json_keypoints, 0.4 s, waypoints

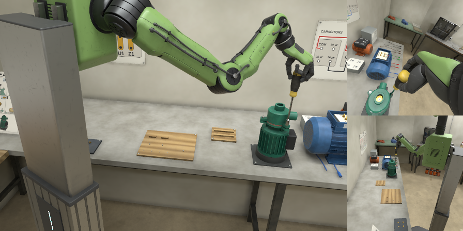R 601 -498 385, 21 5 -98, 23 -97 0, 26, tips 15 25 124, 24 67 125, 7 65 125, -10 40 60. Base. Camera -530 -760 767, 72 52 -46, 60 -80 2
{"arm": {"points": [576.4, -503.2, 502.7, 595.9, -475.1, 385.4, 606.5, -520.4, 385.5], "thumb": [15.1, 24.5, 124.3], "index": [24.0, 67.4, 125.4], "middle": [6.6, 64.6, 125.0], "ring": [-9.7, 40.5, 60.1]}, "base": [0.0, 0.0, 0.000]}

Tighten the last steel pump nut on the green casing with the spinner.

{"arm": {"points": [579.2, -503.1, 503.6, 599.3, -481.3, 386.2, 606.7, -512.3, 386.0], "thumb": [15.9, 36.7, 121.7], "index": [22.9, 61.0, 124.3], "middle": [6.4, 59.2, 123.1], "ring": [-9.7, 41.5, 56.6]}}
